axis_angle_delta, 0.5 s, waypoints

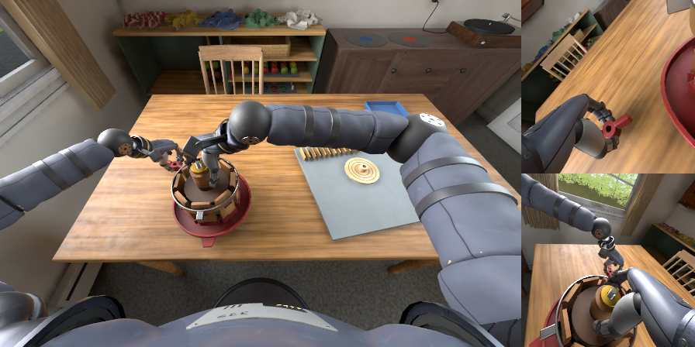R 408 154 185, -18 23 -96, 67 74 5, 68, tips 15 6 124, 24 88 126, 6 89 125, -10 40 66, -21 39 60. L 558 322 33, 0 -1 -100, -92 39 0, 23, tips 15 -24 124, 24 -63 125, 6 -63 125, -10 -43 56, -22 -42 51. Base. Camera 124 2 568, 60 1 -80, 2 -100 0

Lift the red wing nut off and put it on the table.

right position: -0.1 0.0 -1.0; rotation: 0.73 0.05 -0.68 0.6; gripper: 6.8; thumb: 0.0 0.0 0.0; index: 0.0 0.0 0.0; middle: 0.0 -0.1 0.0; ring: 0.0 0.0 0.0; little: 0.0 0.0 0.0
left position: -0.1 -0.1 -1.0; rotation: -0.87 0.49 0.03 1.5; gripper: 0.9; thumb: 0.2 -2.0 -0.6; index: -0.2 1.1 -0.4; middle: 0.0 0.9 -0.4; ring: 0.0 0.0 0.0; little: 0.0 0.0 0.1
base: 0.0 0.0 0.0
